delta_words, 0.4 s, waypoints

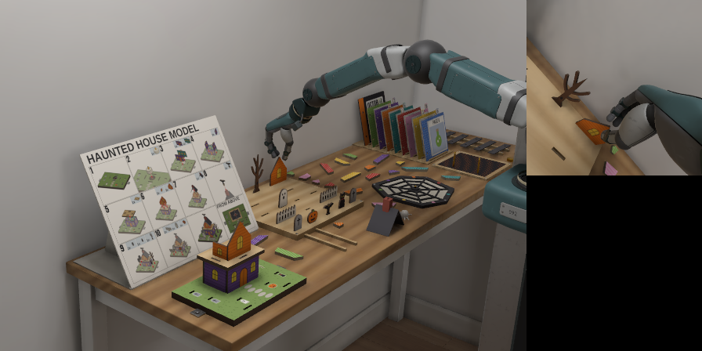R 70 718 2096, 7 98 16, -81 -4 58, 17, tips 15 31 124, 21 62 125, 5 63 126. Base. Camera 1620, 1 35 94, 100 -3 0

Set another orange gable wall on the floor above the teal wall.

R left 2 down 25 away 2 tipaway 1 close 1t500500500 B500500500
